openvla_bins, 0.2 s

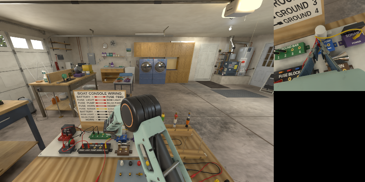R -148 348 793, 2 52 85, 100 0 -3, 11. Base. Camera 681, 0 -94 -34

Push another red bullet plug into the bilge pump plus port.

128 131 129 128 128 128 0 128 128 128
